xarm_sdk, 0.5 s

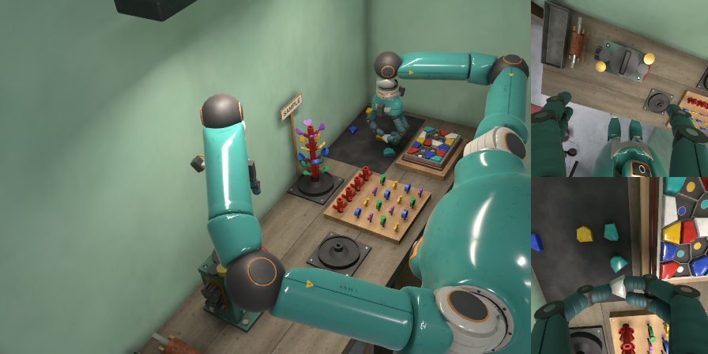R 334 -537 69, 0 0 -100, -95 30 0, 15, tips 0 -18 130, 12 13 130, -12 15 131. L 501 79 308, 0 0 -100, 0 -100 0, 126, tips 0 75 145, 12 -74 147, -12 -74 147. Base. Camera 78 821 1080, 34 -70 -63, -93 -34 -13
right.set_servo_cartesian([334.4, -537.4, 69.4, -179.9, 0.2, -107.3])
right.set_gripper_position(100)
right.move_thumb(0.0, -18.0, 130.0)
right.move_index(11.5, 12.9, 130.5)
right.move_middle(-11.5, 14.9, 130.5)
left.set_servo_cartesian([500.9, 78.6, 307.6, 179.9, 0.1, 0.2])
left.set_gripper_position(850)
left.move_thumb(0.0, 75.1, 145.4)
left.move_index(11.5, -74.0, 146.6)
left.move_middle(-11.5, -74.0, 146.5)
base.move(0.0, 0.0, 0.0)

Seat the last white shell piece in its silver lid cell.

right.set_servo_cartesian([266.9, -519.8, 65.3, -181.0, -1.5, -169.3])
right.set_gripper_position(2)
right.move_thumb(0.0, -12.2, 127.4)
right.move_index(11.5, 9.6, 128.7)
right.move_middle(-11.5, 10.7, 128.6)
base.move(-0.1, 0.1, 0.0)
